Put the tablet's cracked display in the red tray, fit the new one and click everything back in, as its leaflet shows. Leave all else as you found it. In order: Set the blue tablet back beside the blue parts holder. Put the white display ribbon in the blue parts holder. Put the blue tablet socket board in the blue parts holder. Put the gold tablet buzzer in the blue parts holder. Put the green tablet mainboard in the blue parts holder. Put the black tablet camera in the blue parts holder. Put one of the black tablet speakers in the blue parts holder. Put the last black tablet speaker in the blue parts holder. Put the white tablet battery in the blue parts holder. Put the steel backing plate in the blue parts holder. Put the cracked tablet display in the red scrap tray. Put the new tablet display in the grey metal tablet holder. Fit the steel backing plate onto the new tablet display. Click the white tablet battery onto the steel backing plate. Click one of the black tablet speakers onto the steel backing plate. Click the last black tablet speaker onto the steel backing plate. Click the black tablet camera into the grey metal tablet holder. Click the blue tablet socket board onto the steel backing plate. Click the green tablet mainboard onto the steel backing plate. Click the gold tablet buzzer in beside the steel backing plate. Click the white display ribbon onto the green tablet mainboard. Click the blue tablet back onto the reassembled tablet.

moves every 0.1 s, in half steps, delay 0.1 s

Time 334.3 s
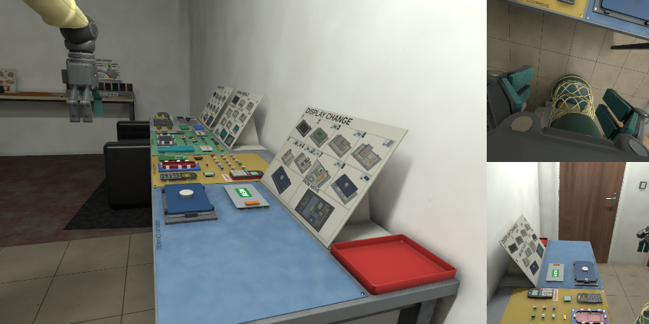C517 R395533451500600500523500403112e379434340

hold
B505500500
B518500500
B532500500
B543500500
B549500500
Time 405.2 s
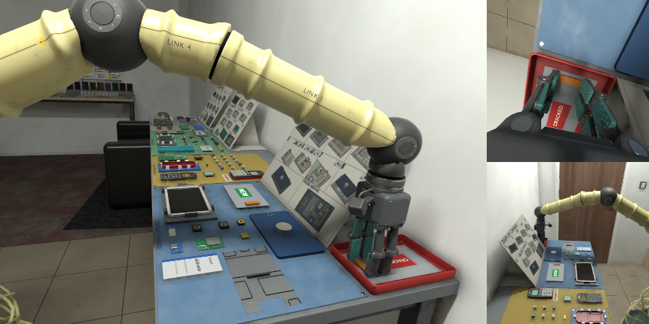C517 R568579371501600500470500595039e454485364

hold
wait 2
R500500500499498502512
hold
R499502502500500500500
hold
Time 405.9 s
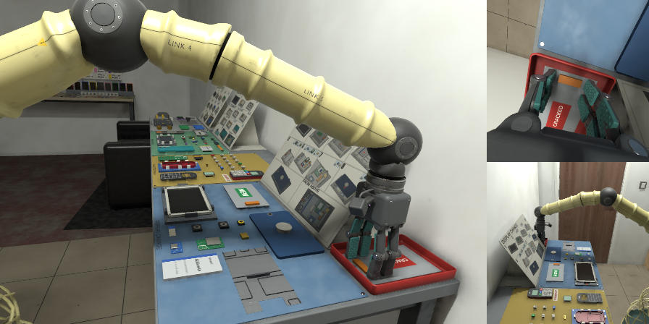C517 R568580371500600500470500595052e454485364

R498490499
R500476500
R488462501500496500500
R467452500500490500500e470448493
R440456501500480500500
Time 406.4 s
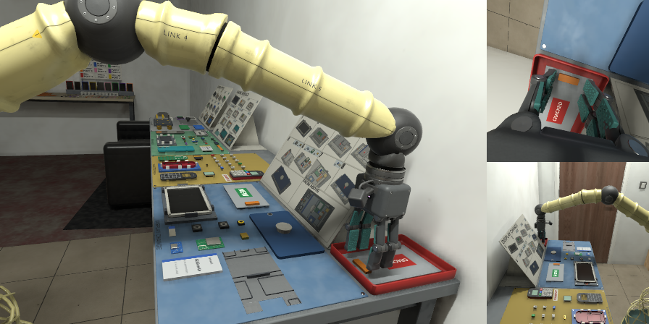C517 R565573370500600500466500594052e450479364

R414472500500470500500
R404488507499466502500
R412496515499464502500
R427500530499462502500
R444502545501464503500
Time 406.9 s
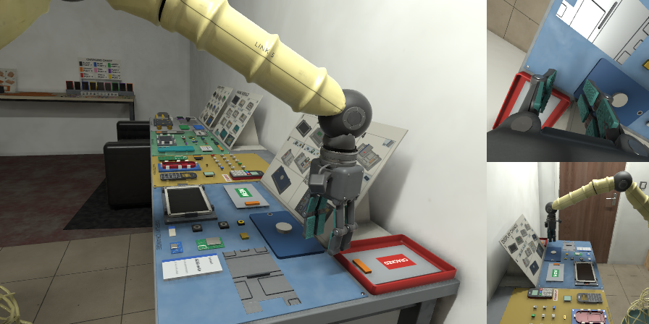C517 R543569373501600500439501579052e434459364

R458502558501464503500
R466502564499464502500
R469502567500464500500e487490509
R471500568500464500500
R471500564502464501500
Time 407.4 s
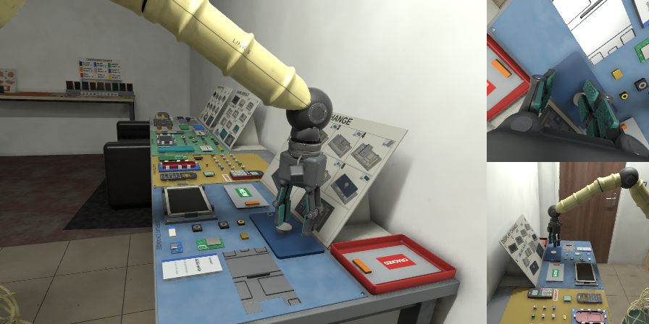C517 R533569390501600500416501554052e429455368

R470502565502464501500
R469502567502464501500
R471502568500464500500
R471502568500464500500
R469502567499464502500
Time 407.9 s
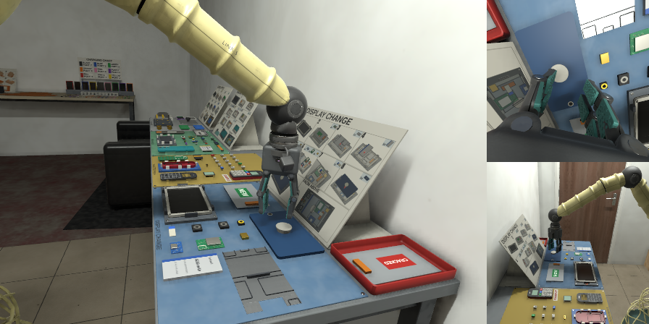C517 R525570409500600500402500522052e426454372

R470502565500464500500e497500507
R470502565502464501500e498500505
R471500564502464501500e497502512
R471502568502464501500e497504516
R474504563500466500500e498506514
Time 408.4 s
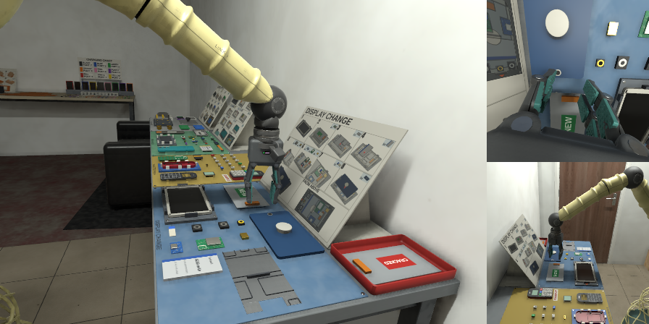C517 R517571427500600500401500488052e425454376

R476508553500470500500
R483514538502480501500
R490520522502490501500
R496518509500496500500
R499508502500498500500
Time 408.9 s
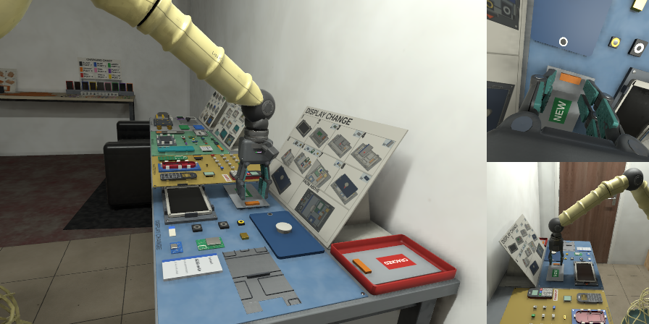C517 R513575435500600500404500471052e425457379

hold
hold
R498500499
hold
hold
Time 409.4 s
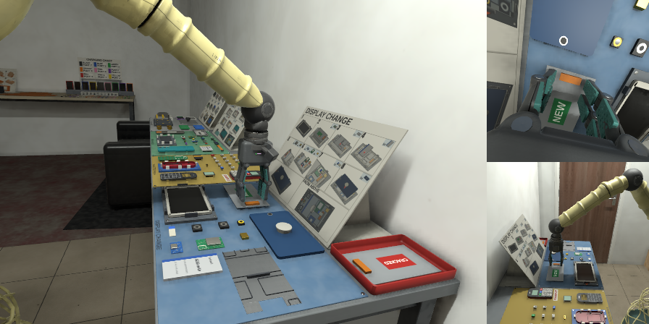C517 R512575435500600500404500471052e425457379

hold
R500506500
R497512501
R497514501
R498512499
hold
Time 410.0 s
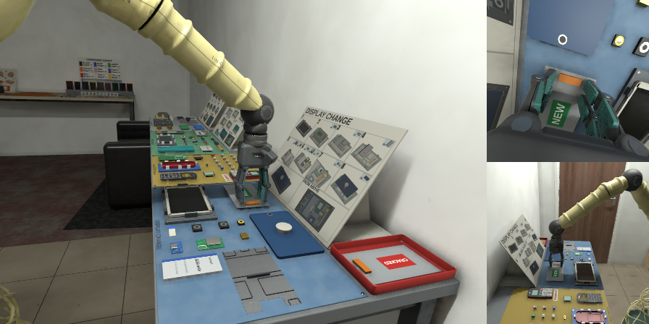C517 R512577435500600500404500471052e426458380

R500502500
hold
hold
R500500500500500500482
hold
hold
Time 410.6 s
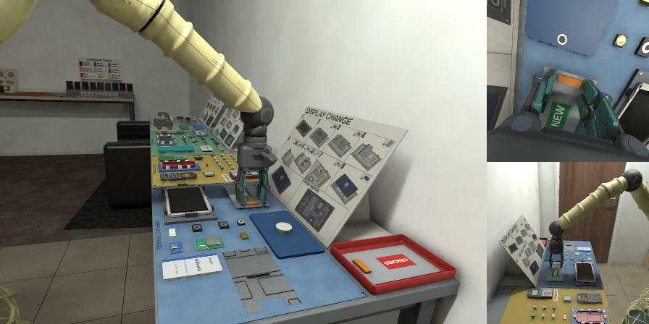C517 R512578435500600500404500471040e426458380

hold
R498490499
R496474498
R475466493500500500490
R443472481
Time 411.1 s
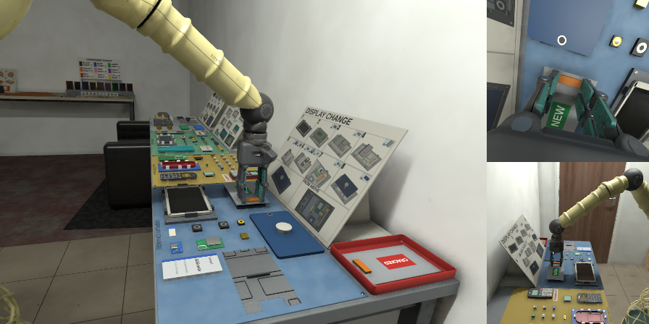C517 R508573434500600500404500471039e423455379

R418482472e449444472
R406490466e443442470
R400498463502498501500
R398500464
R405500468
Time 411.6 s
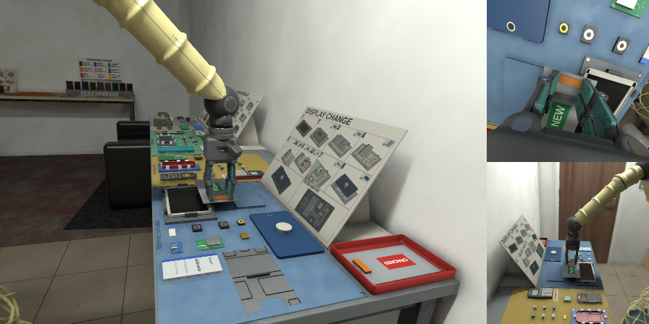C517 R483572425501600501405501470039e407439372

R418502472
R441510480
R468518488499500502500e492496494
R489516495e505504498
R498508499e505502498
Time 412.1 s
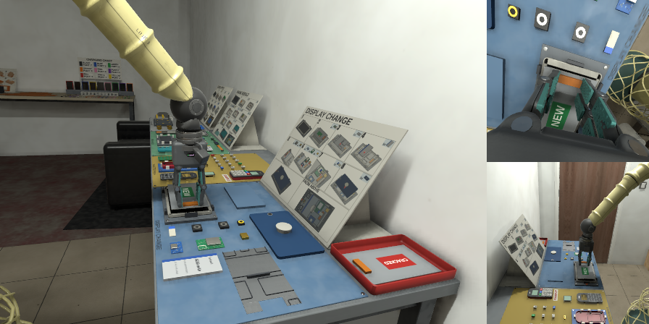C517 R472575421500600501405501470039e400435370

hold
hold
hold
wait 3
R500504500
R500508500499500502500
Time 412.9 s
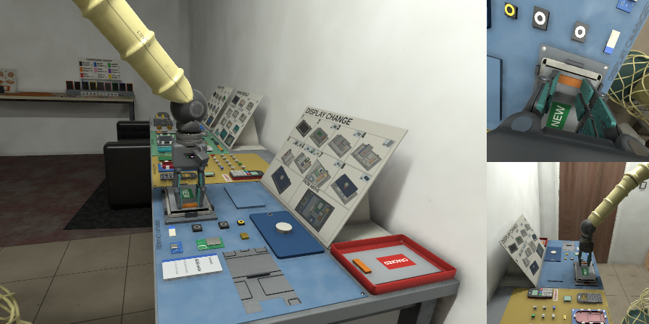C517 R472575421500600501405500470039e400435370

R499510502
R499508502
R500508500
R500506500
hold
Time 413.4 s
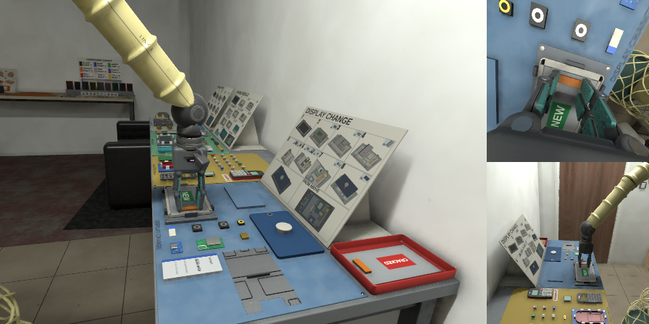C517 R472577421500600500405500470039e401436371

hold
R500500500
hold
hold
hold
R500500500500500500512
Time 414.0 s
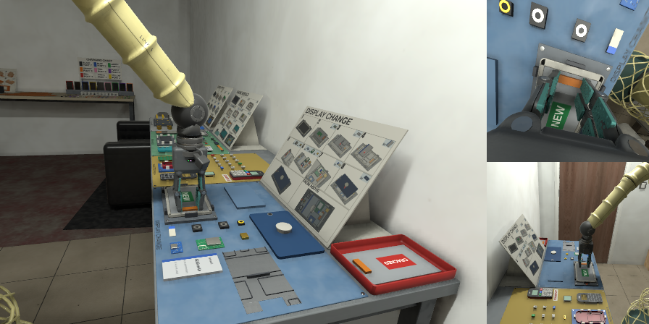C517 R472577421500600500405500470039e401436371

hold
hold
hold
R499496502
R499488502
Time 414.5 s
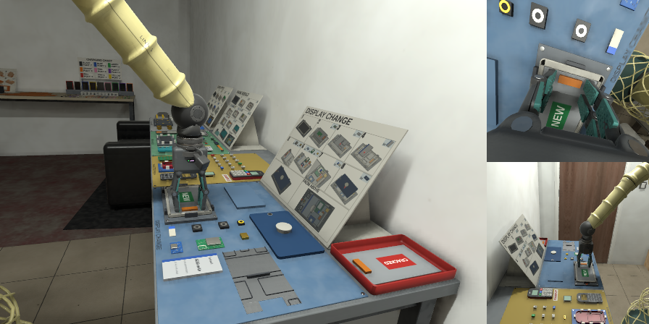C517 R472577421500600500405500470052e401436371

R503478493
R516472474
R530476454
R545486435
R553496423e531500446
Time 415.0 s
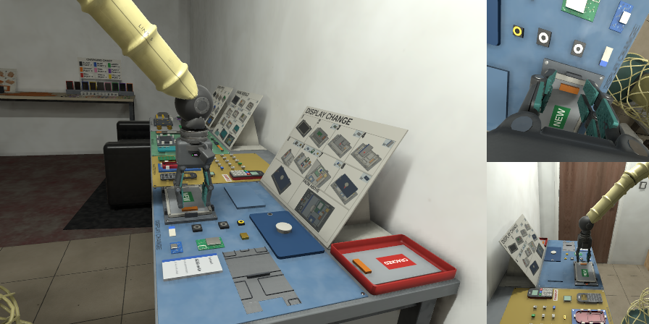C517 R478572412500600500405500470052e402434364

R555500418
R554500415
R553500417
R555498418
R556500416501500498500e530510443
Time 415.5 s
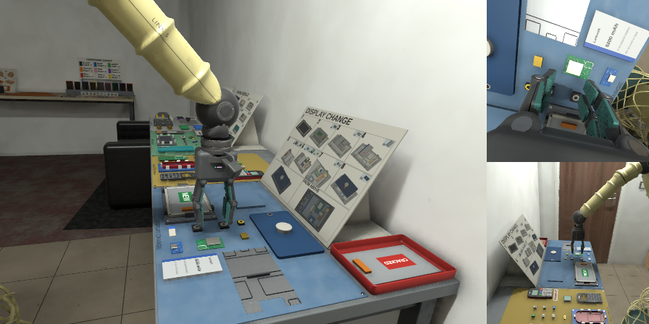C517 R493572389499600500405500470052e411436349

R556500416e532512440
R556500416e529514447
R557498418e527516451
R555500418e527516451
R551504422e527518455
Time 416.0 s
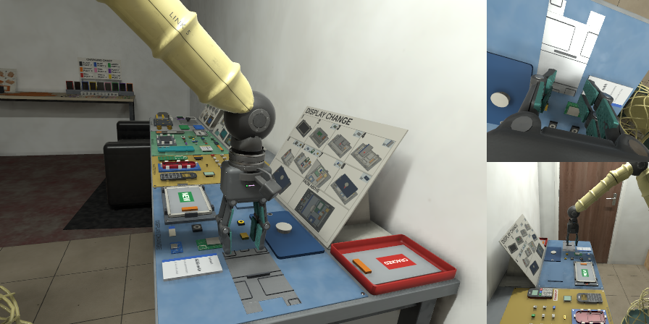C517 R509572366500600501405500470052e420440334

R543514436
R528522458
R513526482
R502520496
R497510501
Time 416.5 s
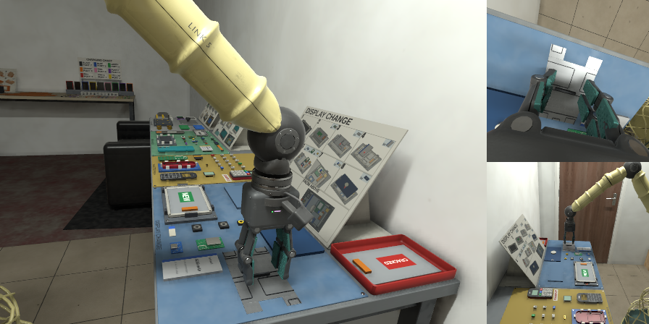C517 R516577356500600501405500470052e425444329

R499502502
hold
hold
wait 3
R500506500501500498503
R499510502501500498503
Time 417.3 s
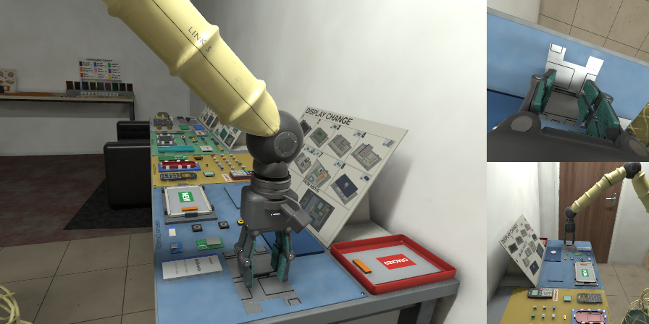C517 R516577356500600501405501470052e426445329

R499512502
R502510501
R500506500
hold
hold
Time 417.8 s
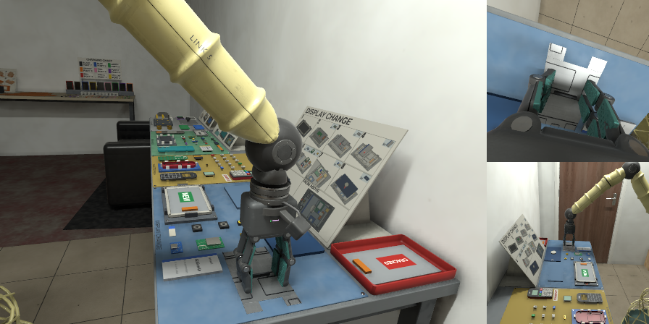C517 R516580356501600501405501470055e427445329

hold
R500500500500500500483
hold
hold
hold
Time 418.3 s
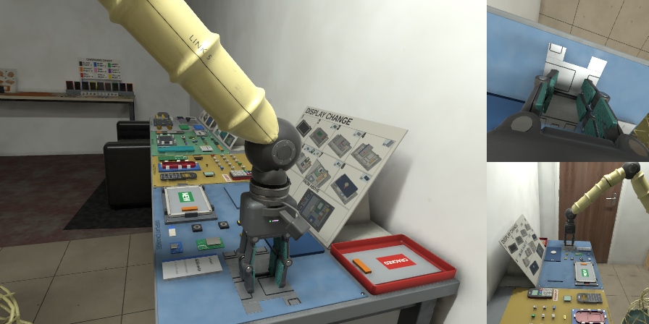C517 R516580356501600501405501470044e427445329

R499496502
R499482502
R498466505500500500490
R484458526
R468464551e469476523
R455478574e469478539
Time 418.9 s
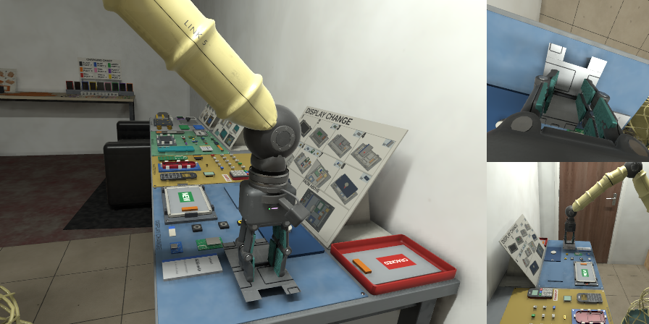C517 R513573360501600501405501470043e421441332

R446492585e471482548
R443498591e471484553
R443498591e472486551
R443500591e471488553
R441500590e471490553
